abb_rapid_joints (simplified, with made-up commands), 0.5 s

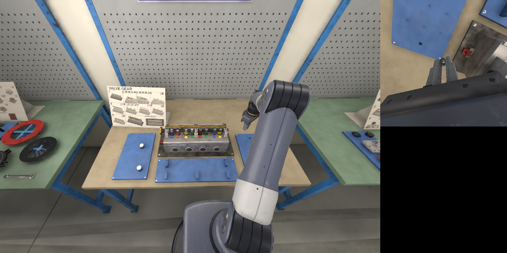R joints 20 53 65 0 62 -59, 581 -193 145, -1 0 -100, -63 78 0, 12. Torso joints 588. Base. Head 0 48. Camera 21 153 778, 67 0 -74, 0 -100 0
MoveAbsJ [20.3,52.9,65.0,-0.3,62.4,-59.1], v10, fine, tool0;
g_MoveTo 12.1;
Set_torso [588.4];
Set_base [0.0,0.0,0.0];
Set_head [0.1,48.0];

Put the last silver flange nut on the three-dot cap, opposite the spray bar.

MoveAbsJ [13.3,43.2,73.6,0.1,63.6,-92.1], v200, fine, tool0;
g_MoveTo 0.5;
Set_head [0.0,47.9];
